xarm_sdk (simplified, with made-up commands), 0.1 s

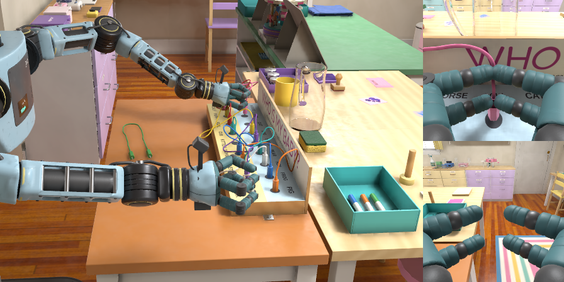R 641 -459 226, 100 0 0, 0 -100 0, 19, tips 19 -18 109, 19 18 109, -19 18 109, -19 -18 109. L 758 314 100, 98 0 -21, 0 -100 0, 0, tips 19 5 109, 19 -7 108, -19 -8 108, -19 8 108. Base. Camera 461 -1283 696, 10 90 -42, 100 -9 2
right.set_servo_cartesian([641.4, -458.7, 226.3, 56.9, -89.7, 122.9])
right.set_gripper_position(144)
right.move_thumb(18.6, -17.6, 109.5)
right.move_index(18.6, 17.6, 109.0)
right.move_middle(-18.6, 17.8, 109.1)
right.move_ring(-18.6, -17.9, 109.1)
left.set_servo_cartesian([758.4, 313.5, 100.5, -179.5, -78.0, -0.6])
left.set_gripper_position(0)
left.move_thumb(18.6, 4.9, 108.6)
left.move_index(18.6, -6.6, 108.3)
left.move_middle(-18.6, -8.1, 107.8)
left.move_ring(-18.6, 8.2, 107.8)
base.move(0.0, 0.0, 0.0)

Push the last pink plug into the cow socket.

right.set_servo_cartesian([642.4, -458.3, 225.8, 71.8, -89.7, 108.0])
right.set_gripper_position(142)
right.move_index(18.6, 17.4, 108.9)
right.move_middle(-18.6, 18.0, 109.1)
right.move_ring(-18.6, -18.6, 109.4)
left.set_servo_cartesian([754.9, 312.5, 88.0, -179.5, -78.3, -0.6])
left.move_thumb(18.6, -1.2, 104.3)
left.move_index(18.6, 4.1, 100.3)
left.move_middle(-18.6, 0.9, 100.9)
left.move_ring(-18.6, -0.6, 100.8)
